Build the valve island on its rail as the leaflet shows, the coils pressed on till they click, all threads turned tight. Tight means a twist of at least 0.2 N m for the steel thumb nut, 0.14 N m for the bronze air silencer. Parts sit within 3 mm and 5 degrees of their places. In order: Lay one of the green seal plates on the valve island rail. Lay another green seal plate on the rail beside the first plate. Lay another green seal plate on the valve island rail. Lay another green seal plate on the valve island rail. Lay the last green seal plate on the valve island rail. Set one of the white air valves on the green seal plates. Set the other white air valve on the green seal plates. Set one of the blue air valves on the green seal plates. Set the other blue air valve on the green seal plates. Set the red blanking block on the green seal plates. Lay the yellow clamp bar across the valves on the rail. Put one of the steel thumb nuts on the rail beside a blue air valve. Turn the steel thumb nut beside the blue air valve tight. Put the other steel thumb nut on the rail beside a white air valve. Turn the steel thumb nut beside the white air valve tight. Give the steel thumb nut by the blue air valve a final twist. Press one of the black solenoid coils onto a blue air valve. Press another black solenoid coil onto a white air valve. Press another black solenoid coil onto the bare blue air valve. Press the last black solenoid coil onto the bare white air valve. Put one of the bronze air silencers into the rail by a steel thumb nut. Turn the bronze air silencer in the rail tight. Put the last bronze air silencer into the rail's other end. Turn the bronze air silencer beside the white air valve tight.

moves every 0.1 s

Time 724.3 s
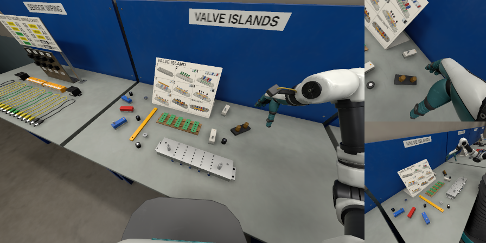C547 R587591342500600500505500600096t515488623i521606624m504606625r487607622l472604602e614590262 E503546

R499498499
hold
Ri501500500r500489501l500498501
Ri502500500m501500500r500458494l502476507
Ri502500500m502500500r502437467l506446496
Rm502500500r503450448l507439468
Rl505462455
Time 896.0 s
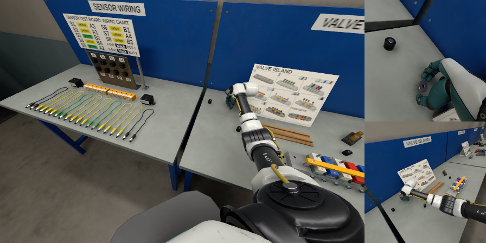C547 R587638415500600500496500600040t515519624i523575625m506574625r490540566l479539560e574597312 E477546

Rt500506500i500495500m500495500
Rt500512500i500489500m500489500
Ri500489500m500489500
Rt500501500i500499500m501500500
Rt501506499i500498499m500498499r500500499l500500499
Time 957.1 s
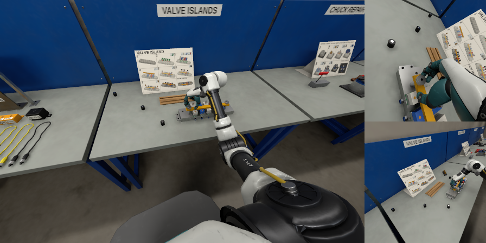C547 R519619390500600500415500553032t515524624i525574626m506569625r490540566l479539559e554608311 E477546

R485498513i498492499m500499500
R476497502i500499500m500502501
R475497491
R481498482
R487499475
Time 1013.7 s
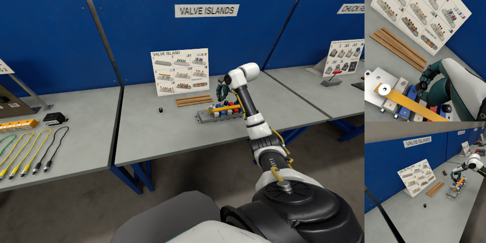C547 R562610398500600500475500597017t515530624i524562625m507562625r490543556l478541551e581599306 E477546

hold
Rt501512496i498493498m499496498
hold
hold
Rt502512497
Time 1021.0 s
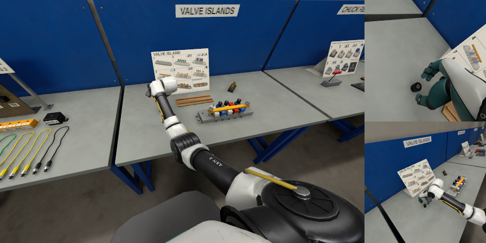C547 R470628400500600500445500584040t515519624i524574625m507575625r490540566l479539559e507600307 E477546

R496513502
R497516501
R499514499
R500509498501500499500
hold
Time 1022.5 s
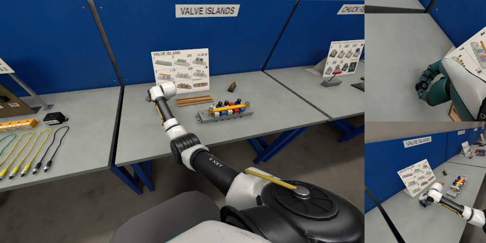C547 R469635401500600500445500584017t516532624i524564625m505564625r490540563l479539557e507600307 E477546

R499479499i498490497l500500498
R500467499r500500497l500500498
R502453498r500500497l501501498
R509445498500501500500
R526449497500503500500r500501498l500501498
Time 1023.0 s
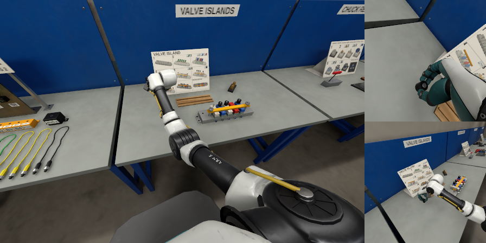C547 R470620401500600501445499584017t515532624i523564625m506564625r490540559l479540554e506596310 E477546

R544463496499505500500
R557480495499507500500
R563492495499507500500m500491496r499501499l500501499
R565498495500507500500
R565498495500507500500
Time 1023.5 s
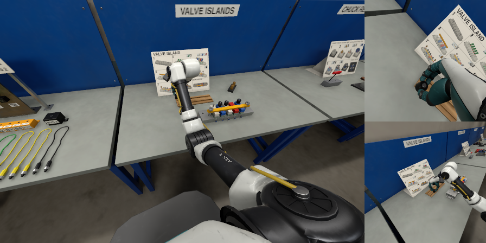C547 R500607399500600501456499590017t515531624i523564625m506563625r490541557l478542552e523602313 E477546

R564499494499507500500r500502499l500500499
R564498494499508499500
R565498494500508499500
R563498495500507500500
R562499495500507500500
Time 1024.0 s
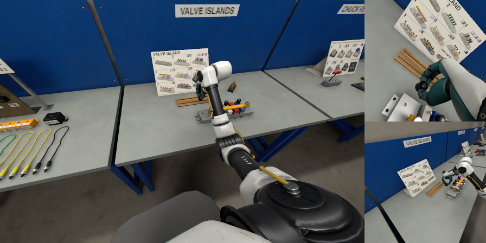C547 R534607397500600500469500595017t515531624i523564625m506563625r490543556l478542551e555606312 E477546

R556502495500506500500
R538509496500504500500
R520514497500502500500
R506510498500501500500
R501502499
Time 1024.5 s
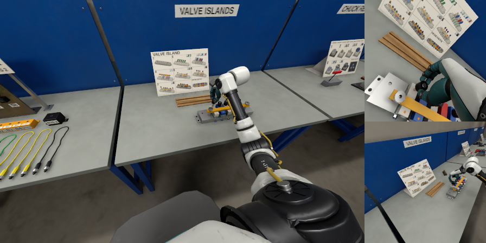C547 R552612396500600500475500597017t515531624i523564625m506563625r490543556l478542551e574605306 E477546

hold
hold
Rt500517495
hold
R500500498
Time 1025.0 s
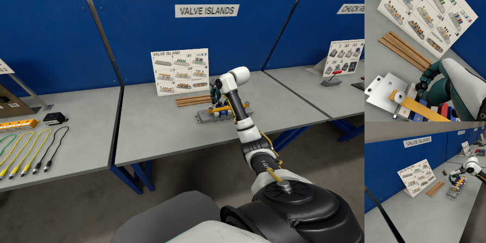C547 R552612396500600500475500597017t515531624i523563625m506563625r490543556l478542551e574604306 E477546

R500502497
R499503497
R499503498
R499503499
R499503499
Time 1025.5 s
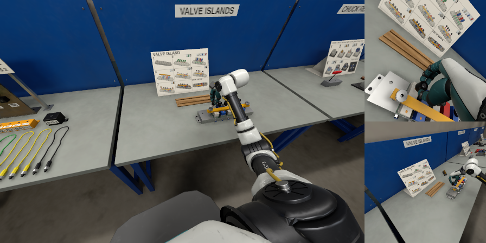C547 R552615396500600500475500597017t514531624i523563625m506563625r490543556l478542551e575605304 E477546

R499502499
hold
hold
hold
R500504498t503528489i498486495m500487495
R500510498t504534484i498482493m500484492
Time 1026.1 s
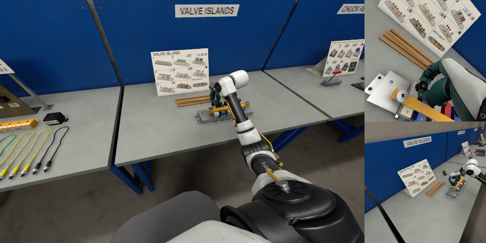C547 R552616396500600500475500597017t514531624i523563625m506563625r490543556l478542551e575606304 E477546

R500512498t505535484i497481493m499483492
R499509499m499482492
R499510499i496481493
R499512499
R500512499
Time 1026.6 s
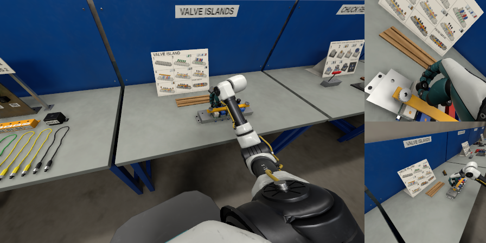C547 R552620396500600501475499597015t515532624i523561625m507562624r490543556l478542551e575608303 E477546

hold
Rt504535483i498483493
hold
hold
hold
R499506498
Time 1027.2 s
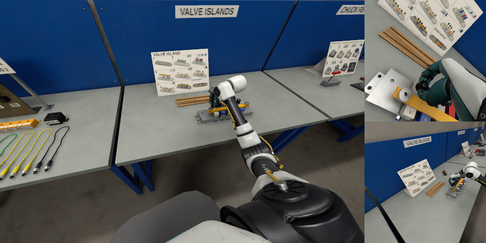C547 R553620397500600502475498597015t516532624i525561624m507562624r490543556l478542551e575608303 E477546

R499502498
R499498499
R499495499
R498494498
hold
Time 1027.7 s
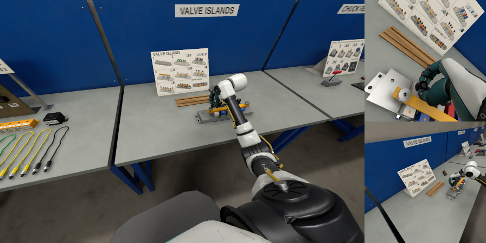C547 R552619395500600500475500597015t515532624i526562625m507563624r490543556l478542551e575607302 E477546

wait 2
R499497499t502519493i497491497m499491496
R499498499t501500500i500499500m500499500
Rt500498500i500502500m500502500
Rt500497500i501504500m500504500
Rt500491500i500510500m500510500r500499502l500499501
Rt500490500i499509500m500510500r500497503l501497503
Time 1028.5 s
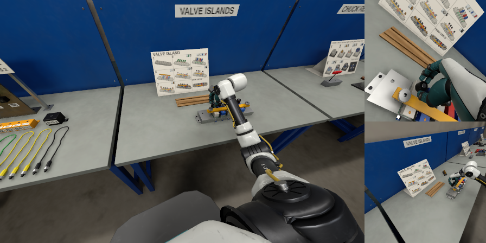C547 R552619396500600500475500597026t515526624i526567625m507568625r490543556l478541551e575607303 E477546

Rt500494500i498505500m500505500r500499505l501498505
R500497499t500499500r500499503
R500487498r500500502l500500502
R500476498r500500502l500500502
R499471499r500500502
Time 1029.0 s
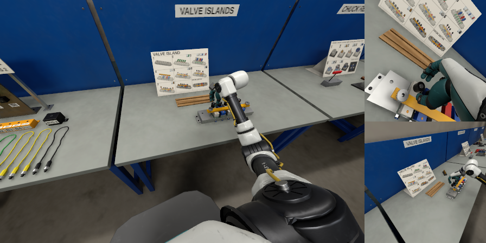C547 R552614395500600500475500597037t515521624i524572625m507573625r490541561l478539556e575605304 E477546

R499475499r500500502
R499484499r500500502l501500502
Rr500500502
Rr500500502
Rl500500501
Rr500499501
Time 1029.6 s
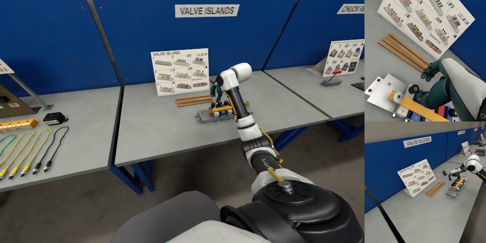C547 R552608396500600500475500597036t515521624i524572625m507573625r490541565l479539559e574603307 E477546

B500498501
B500493501
R501498499 B499488502
B499484503
B499479504
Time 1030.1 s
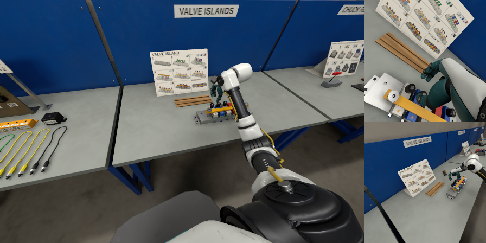C547 R553608396500600500475500597036t515521624i524572625m507573625r490540566l479539559e576603307 E477546

B498474505
B498471507
B498467507
B498464507
B498460508
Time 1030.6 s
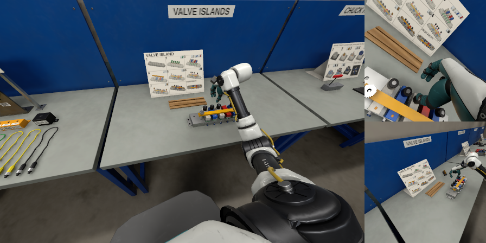C547 R553608396500600500475500597036t515521624i524572625m507573625r490540566l479539559e575603307 E477546

B497457509
B497455510
B497453510
B497450510
B497450510
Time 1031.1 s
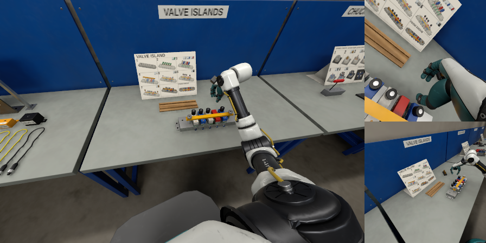C547 R553608396500600500475500597036t515521624i524572625m507573625r490540566l479539559e575603307 E477546

B497448510
B497449510
B497448511
B497450511
B498450510
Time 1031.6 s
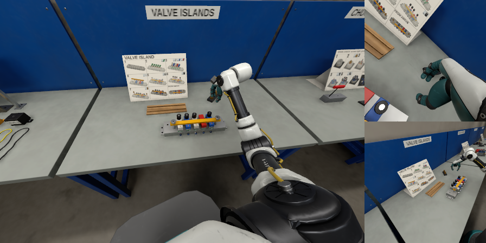C547 R552608396500600500475500597036t515521624i524572625m507573625r490540566l479539559e574603307 E477546

B498451510
B497453510
B497455509
B498458508
B498461508
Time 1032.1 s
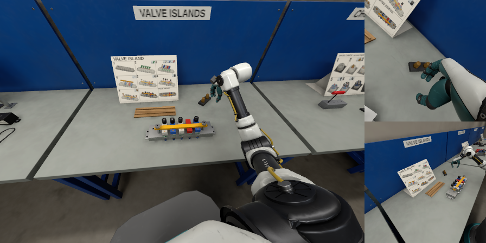C547 R552608396500600500475500597036t515521624i524572625m507573625r490540566l479539559e574603307 E477546

B498464508
B498468507
B498472506
B498476505
B499481504
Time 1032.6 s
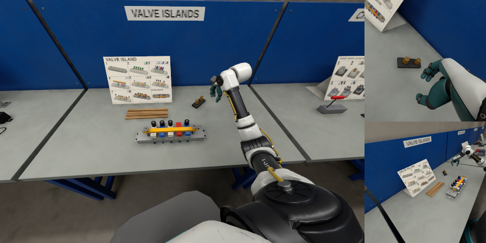C547 R552608395500600500475500597036t515521624i524572625m507573625r490540566l479539559e574603307 E477546

B499486503
B499490502
B500494501
hold
hold
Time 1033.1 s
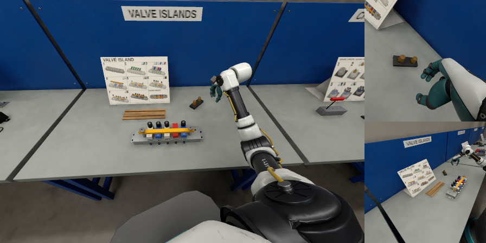C547 R552608395500600500475500597036t515521624i524572625m507573625r490540566l479539559e574603307 E477546

hold
hold
hold
R494498509500498500500
R487498520500497500500
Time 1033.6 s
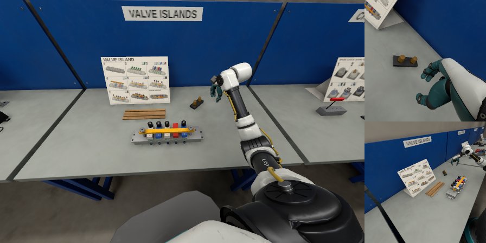C547 R552608397500600500474500597036t515521624i524572625m507573625r490540566l479539559e572603308 E477546

R479498532500495500500
R475499539501494500500
R474500541501493499500
R475503540501493499500
R479513534501494500500
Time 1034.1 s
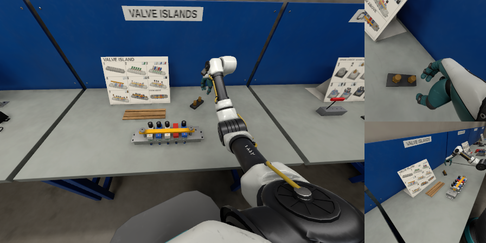C547 R540609417500600499464501593036t515521624i524572625m507573625r490540566l479539559e550591322 E477546

R483525526501496500500
R490530515501497499500
R496526505
R499516500
R500506498
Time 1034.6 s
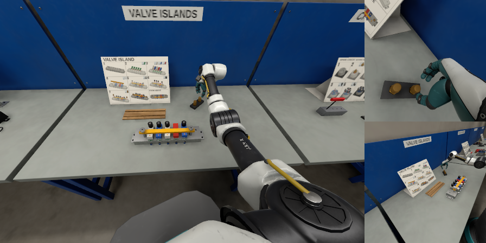C547 R535623425500600499459501591036t515521624i524572625m507573625r490540566l479539559e543586325 E477546

hold
hold
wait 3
R500497498
hold
hold
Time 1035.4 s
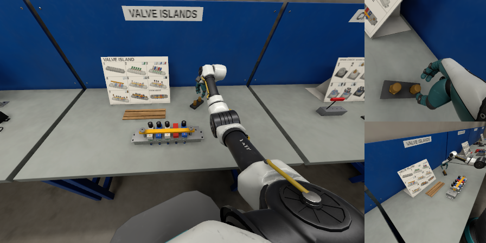C547 R535623425500600500460500591036t515521624i524572625m507573625r490540566l479539559e543586325 E477546

R500506498
R500513498
R499516497
R499513498
R499508498
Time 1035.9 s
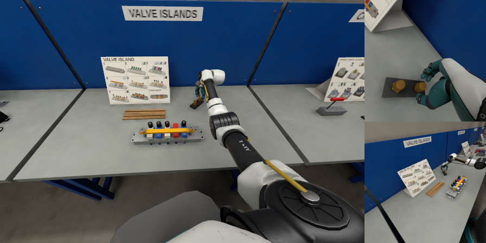C547 R535630425500600500460500591036t515521624i524572625m507573625r490540566l479539559e543588324 E477546

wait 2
R500498498
Rt500506500i500495500m499495500
Rt500512500i500489500m499489500
Rt500511500i500489500m500489500
Rt500505500i500495500m500496500
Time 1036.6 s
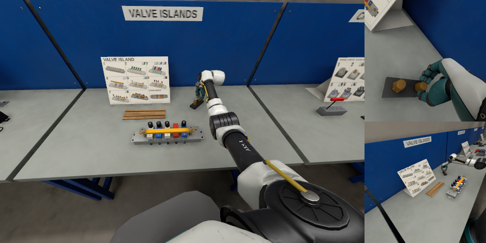C547 R535630425500600500460500591021t515529624i524565625m506566625r490540566l479539559e543588324 E477546

Rt500505498i499498499m500499499
Rt501511496i498495498m500497498r500500497l500500498
Rt502517494i498492497m500493497l501500497
R500495498t502515495r500500497
R500490498i499490497m499493497r500500497l501501497
